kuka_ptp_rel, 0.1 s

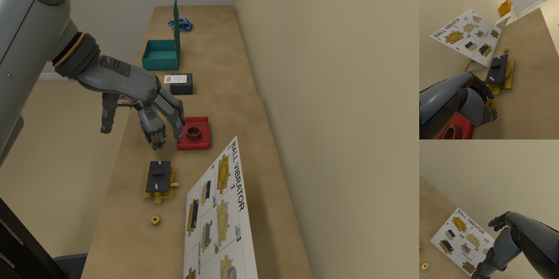R joints 75 73 -30 112 -101 101 -129, 483 -148 474, 0 0 -100, 100 0 0, 96, tips 17 -13 122, 29 106 123, 6 107 125, -18 107 121. L joints 14 86 -45 127 75 -31 -13, 439 243 68, -1 0 -100, -58 82 0, 20, tips 17 -28 123, 25 -65 125, 6 -64 124, -13 -40 63. Torso joints 753. Base. Camera 552 -531 778, 9 73 -68, 99 -13 -1

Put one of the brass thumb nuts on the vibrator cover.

R: PTP_REL {A1 0.06, A2 -0.02, A3 0.00, A4 -0.05, A5 0.01, A6 0.05, A7 -0.02}
L: PTP_REL {A1 -4.57, A2 -2.22, A3 4.04, A4 2.05, A5 -11.92, A6 -3.63, A7 14.59}
L: GRIP(4.8)
L: SET_ring({ring_x 0.0, ring_y 0.0, ring_z -1.3})
